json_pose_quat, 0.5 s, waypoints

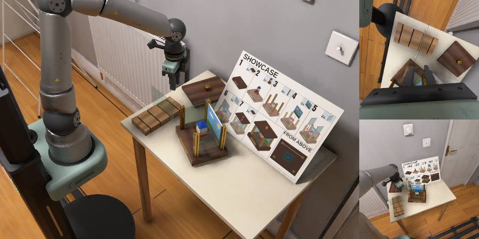R 432 -118 998, 0 0 -100, 90 44 0, 26. Camera -221 -863 1850, 46 51 -72, 74 -67 1
{"arm": {"position": [0.432, -0.118, 0.998], "rotation": [0.003, 0.531, 0.847, -0.001], "gripper": 0.026}}

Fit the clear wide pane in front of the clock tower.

{"arm": {"position": [0.419, -0.062, 0.958], "rotation": [0.001, 0.701, 0.713, -0.002]}}
